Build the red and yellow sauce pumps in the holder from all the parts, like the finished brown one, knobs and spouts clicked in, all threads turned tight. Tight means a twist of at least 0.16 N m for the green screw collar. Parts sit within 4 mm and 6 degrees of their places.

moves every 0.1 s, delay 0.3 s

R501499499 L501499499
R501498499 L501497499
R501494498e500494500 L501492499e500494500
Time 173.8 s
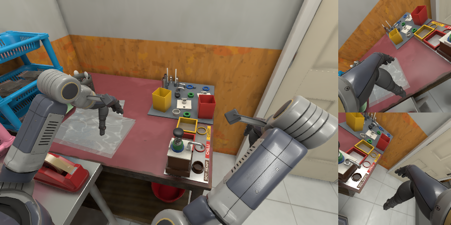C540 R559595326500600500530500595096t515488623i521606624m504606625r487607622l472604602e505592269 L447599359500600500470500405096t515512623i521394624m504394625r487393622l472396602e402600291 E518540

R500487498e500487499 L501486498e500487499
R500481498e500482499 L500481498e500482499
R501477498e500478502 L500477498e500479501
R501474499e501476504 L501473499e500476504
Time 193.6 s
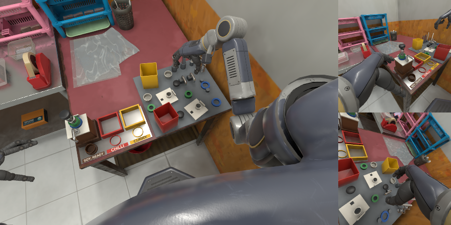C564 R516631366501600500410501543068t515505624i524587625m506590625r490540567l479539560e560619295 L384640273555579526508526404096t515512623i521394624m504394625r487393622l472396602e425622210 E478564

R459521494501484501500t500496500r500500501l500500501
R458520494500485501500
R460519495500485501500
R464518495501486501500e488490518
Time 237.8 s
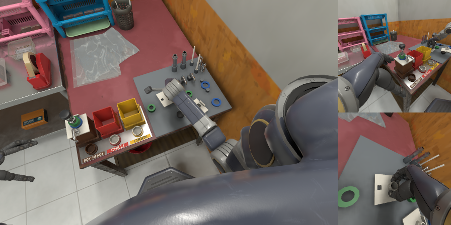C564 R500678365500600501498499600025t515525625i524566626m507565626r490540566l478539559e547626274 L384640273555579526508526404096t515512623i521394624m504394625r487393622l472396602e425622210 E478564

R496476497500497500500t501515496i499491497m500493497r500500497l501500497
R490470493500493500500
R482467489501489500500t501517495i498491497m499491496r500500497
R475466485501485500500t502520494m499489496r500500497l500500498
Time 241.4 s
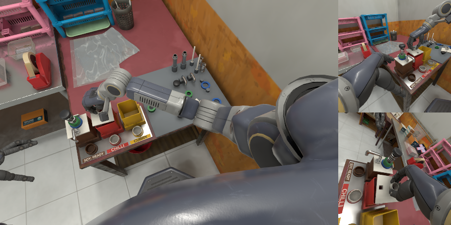C564 R428647325490599502401490509019t514529624i523560625m506566625r490543556l478542551e533615304 L384640273555579526508526404096t515512623i521394624m504394625r487393622l472396602e426622210 E478564

R502499499498498501500
hold
hold
hold
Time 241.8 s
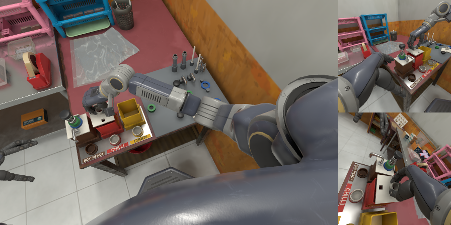C564 R429647324487599497401487500019t514529624i523560625m506566625r490543556l478542551e534614306 L384640273555579526508526404096t515512623i521394624m504394625r487393622l472396602e426622210 E478564

R501501498500501500500
R501503498499502500500
R501504498
R502504499t501519494i499495499m500486494
R505503498
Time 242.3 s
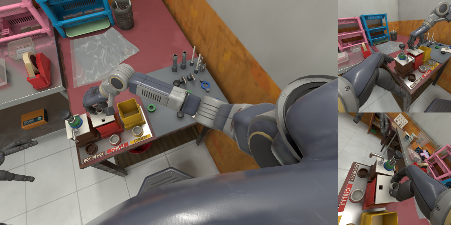C564 R429647324487599497401487500019t514529624i523560625m506566625r490543556l478542551e534614306 L384640273555579526508526404096t515512623i521394624m504394625r487393622l472396602e426622210 E478564

R506502498
R503503499499500496500
R500505500497500493500
R498504501497500494500
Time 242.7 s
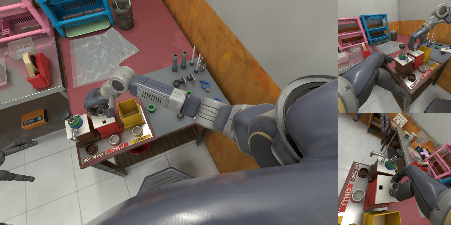C564 R429649324487599496401487501019t514529624i523560625m506566625r490543556l478542551e535615305 L384640273555579526508526404096t515512623i521394624m504394625r487393622l472396602e426622210 E478564

R498503501498500496500
R499501500
hold
hold
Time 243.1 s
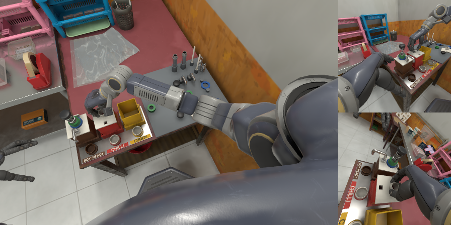C564 R429651324494600493400495502019t514529624i523560625m506566625r490543556l478542551e532613307 L384640273555579526508526404096t515512623i521394624m504394625r487393622l472396602e426622210 E478564

R501500500
hold
hold
hold
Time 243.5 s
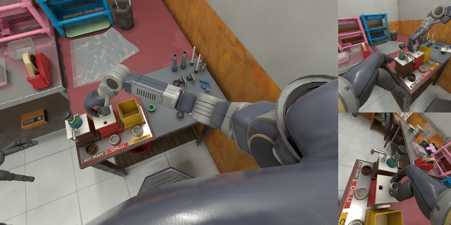C564 R429652324496600492400496502019t514529624i523560625m506566625r490543556l478542551e531612308 L384640273555579526508526404096t515512623i521394624m504394625r487393622l472396602e426622210 E478564

R501499499500500499500t501510497i500497499m500493497
Rt499500500i500499500m500499500
R501498499t500499500i500502500m500501500
R501496499t500498500i500503500m500503500
R502489500t500497500i500505500m500504500
R503481500500501501500t500493500i500511500m500508500r500499502l500499501
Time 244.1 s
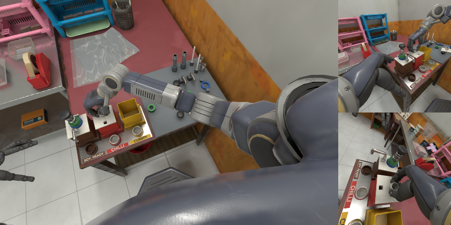C564 R429652324497600492400497502020t514528624i524560625m506566625r490543556l478542551e530611308 L384640273555579526508526404096t515512623i521394624m504394625r487393622l472396602e426622210 E478564

R508478501500503500500t501487500i500517500m500513500r500497503l500500503
R514478502500505500500t501489500m500509500r500499505l500499504
R524485504501508500500r500499503l501497504
R534494506501511499500r500501505l501498505
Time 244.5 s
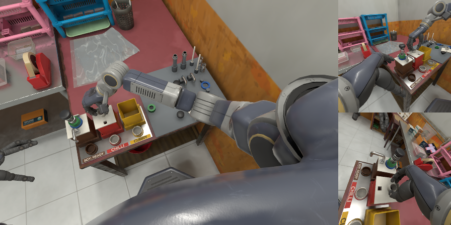C564 R429647324496600492400497502029t514524624i523566625m506571625r490543556l478542551e530611309 L384640273555579526508526404096t515512623i521394624m504394625r487393622l472396602e426622210 E478564

R542501508500515499500r500499505
R546506509500517499500r500499505l500500503
R548509509501517499500
R548509509501517499500
